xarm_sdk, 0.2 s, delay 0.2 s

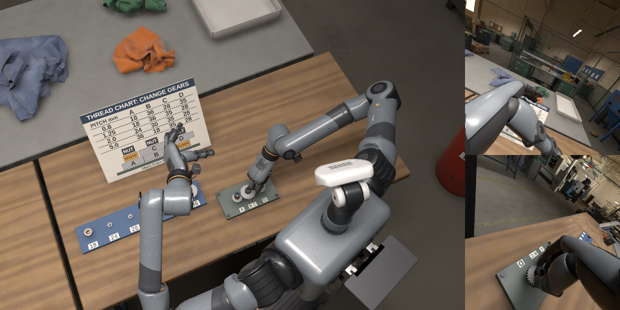R 377 -111 932, -2 -1 -100, -5 100 -1, 16, tips 17 31 123, 25 64 124, 6 64 124, -13 42 57. L 484 84 1364, 15 -88 -45, -99 -15 -5, 96, tips 17 13 122, 29 -106 123, 6 -107 125, -18 -107 121. Base. Camera -66 464 2581, 32 -31 -89, -69 -72 0
right.set_servo_cartesian([377.4, -111.2, 932.5, -179.3, -1.1, -177.0])
right.set_gripper_position(144)
right.move_thumb(17.0, 30.9, 122.7)
right.move_index(25.0, 63.9, 124.3)
right.move_middle(5.6, 63.5, 123.7)
right.move_ring(-13.5, 42.1, 56.8)
left.set_servo_cartesian([484.3, 84.2, 1363.6, -174.3, -62.9, -86.6])
left.set_gripper_position(850)
left.move_thumb(16.8, 12.6, 122.0)
left.move_index(29.1, -105.9, 123.5)
left.move_middle(5.6, -106.9, 124.6)
left.move_ring(-18.0, -107.0, 121.0)
base.move(0.0, 0.0, 0.0)

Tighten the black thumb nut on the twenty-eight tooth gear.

right.set_servo_cartesian([377.2, -108.5, 931.4, -179.5, -0.6, -215.2])
right.set_gripper_position(13)
right.move_thumb(17.8, 41.5, 119.7)
right.move_index(25.1, 59.6, 123.3)
right.move_middle(5.6, 58.8, 122.1)
right.move_ring(-13.3, 41.7, 57.1)
left.set_servo_cartesian([485.5, 84.2, 1363.2, -174.4, -62.8, -86.5])
base.move(0.1, 0.0, 0.0)
